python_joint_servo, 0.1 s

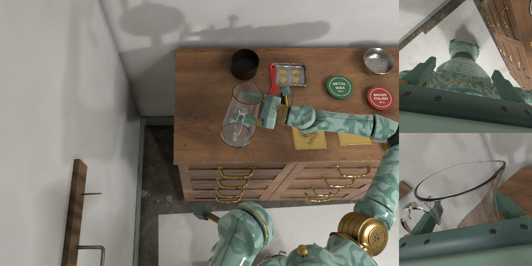R joints 135 80 -126 115 2 -7 -66, 625 -320 207, 88 45 -14, 38 -85 -35, 102. L joints 169 13 -94 73 -94 152 -172, 346 48 467, 0 0 -100, 0 -100 0, 110. Torso joints 199. Camera 344 159 1302, 26 -27 -93, -71 -70 0
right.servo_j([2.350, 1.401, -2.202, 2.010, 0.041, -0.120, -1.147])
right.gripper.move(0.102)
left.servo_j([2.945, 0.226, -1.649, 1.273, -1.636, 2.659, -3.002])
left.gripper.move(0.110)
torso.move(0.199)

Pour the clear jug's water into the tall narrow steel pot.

right.servo_j([2.362, 1.499, -2.222, 2.153, 0.144, -0.283, -1.078])
right.gripper.move(0.091)
left.servo_j([2.944, 0.229, -1.646, 1.278, -1.635, 2.656, -2.997])
